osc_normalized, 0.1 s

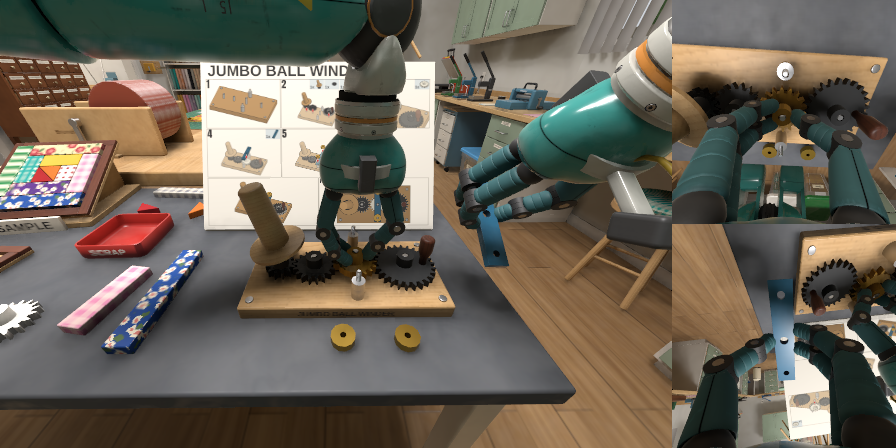R 437 -173 116, 56 10 -83, -3 100 9, 17, tips 0 -17 145, 12 17 147, -12 17 146. L 448 -27 53, 1 1 -100, 2 -100 -1, 11, tips 0 15 146, 12 -14 147, -12 -14 147. Base. Head 0 32. Camera 198 0 251, 85 0 -53, 0 -100 0

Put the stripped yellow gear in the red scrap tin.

[0.000, 0.000, 0.000, 0.000, 0.000, 0.000, 0.96, 0.000, 0.000, 0.000, 0.000, 0.000, 0.000, 0.000, 0.000, 0.000, 0.000, 0.005, 0.060, 0.000, 0.000, 0.000, 1.00, 0.000, 0.000, 0.000, 0.000, 0.000, 0.000, 0.000, 0.006, -0.007, 0.000, 0.000, 0.000, 0.000, 0.000]
